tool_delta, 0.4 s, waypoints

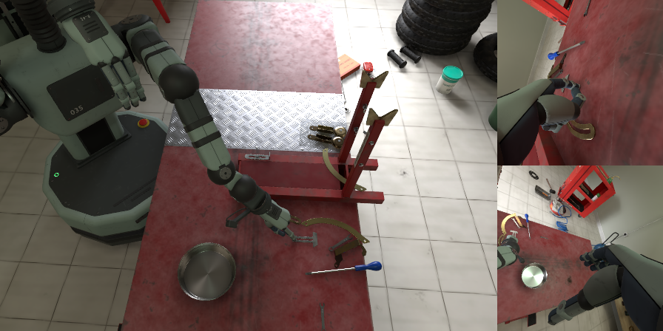R -209 410 447, 0 100 0, 67 0 -74, 81, tips 13 -10 103, 18 89 104, 3 90 105, -11 90 102. L 79 939 423, 7 98 16, -90 0 44, 0, tips 28 -65 79, 23 -97 100, 4 -34 54, -8 -31 49. Camera 945, 0 83 56, 100 0 0

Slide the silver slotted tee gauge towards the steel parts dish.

R500500500 L540538500498500501500t500499501i501508503m500500500r500500500
